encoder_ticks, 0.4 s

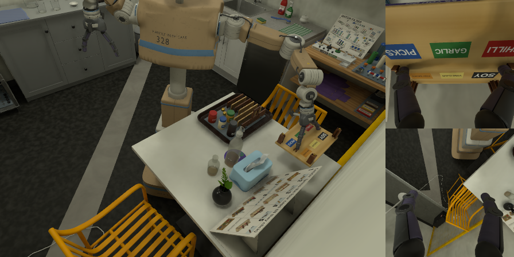R joints 157 29 -132 107 -73 52 65, 337 -277 1406, 0 0 -100, 0 100 0, 126, tips 0 -74 146, 0 74 147. L joints 74 78 -84 66 -59 -15 36, 384 717 1127, 28 34 -90, -77 63 0, 126, tips 0 97 129, 0 -90 139. Torso joints 747. Base. Camera 1228 248 1947, -69 -7 -72, -17 98 6
3832,2374,548,3266,1219,2639,2784,126,0,-74,146,0,74,147,2894,2937,1094,2804,1373,1873,2458,126,0,97,129,0,-90,139,747,0,0,2048

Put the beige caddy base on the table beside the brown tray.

3832,2375,548,3267,1219,2639,2784,126,0,-74,146,0,74,147,3028,2927,1179,2896,1131,1796,2548,126,0,120,105,0,-118,108,747,0,0,2048
